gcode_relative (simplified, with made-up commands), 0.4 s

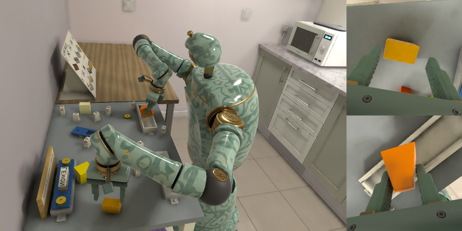R 366 -83 78, 21 -13 -97, -37 -93 5, 33. L 529 410 75, 1 0 -100, 98 -20 1, 66. Base. Camera 494 915 689, -21 -82 -53, -98 17 11

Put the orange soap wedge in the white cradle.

T1 G91 G1 X1.9 Y-6.4 Z1.6 A7.8 B20.6 C10.0 S29.8
